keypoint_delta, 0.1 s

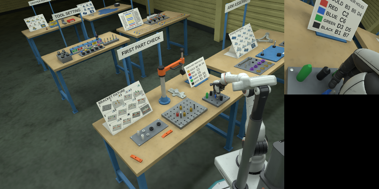R 500 1163 1509, -1 100 1, 0 -1 100, 22, tips 21 36 177, 22 97 178, 9 62 105, -14 57 93, -30 56 85. Base. Camera 1211, -8 57 81, 99 14 0

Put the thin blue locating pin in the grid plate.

R498500499502500509502500494t500506500i500495500m500500500r500500500l500500500
